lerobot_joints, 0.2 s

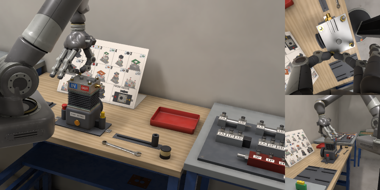R joints 2 32 63 111 -59 80 -142, 387 315 1003, 0 -17 -99, -96 -28 5, 6, tips 0 -16 158, 30 115 165, 0 13 160, -30 112 167. Torso joints 747. Base. Camera -184 -1186 1596, 47 79 -39, 88 -47 9
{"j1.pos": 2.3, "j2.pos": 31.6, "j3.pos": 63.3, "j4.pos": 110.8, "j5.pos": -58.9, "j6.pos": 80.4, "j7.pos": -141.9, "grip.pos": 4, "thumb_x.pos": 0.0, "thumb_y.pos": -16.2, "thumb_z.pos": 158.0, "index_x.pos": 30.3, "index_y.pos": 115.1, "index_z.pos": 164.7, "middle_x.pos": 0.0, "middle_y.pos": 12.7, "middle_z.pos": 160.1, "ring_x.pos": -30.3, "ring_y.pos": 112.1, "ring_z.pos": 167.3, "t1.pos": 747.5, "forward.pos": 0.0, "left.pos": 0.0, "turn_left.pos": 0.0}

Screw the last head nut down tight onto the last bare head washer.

{"j1.pos": -4.7, "j2.pos": 26.3, "j3.pos": 52.8, "j4.pos": 110.8, "j5.pos": -51.1, "j6.pos": 76.3, "j7.pos": -120.2, "grip.pos": 0, "thumb_x.pos": 0.0, "thumb_y.pos": -10.3, "thumb_z.pos": 155.0, "index_x.pos": 30.3, "index_y.pos": 107.2, "index_z.pos": 169.7, "middle_x.pos": 0.0, "middle_y.pos": 5.5, "middle_z.pos": 156.4, "ring_x.pos": -30.3, "ring_y.pos": 106.1, "ring_z.pos": 171.3, "t1.pos": 747.5, "forward.pos": 0.0, "left.pos": 0.0, "turn_left.pos": 0.0}
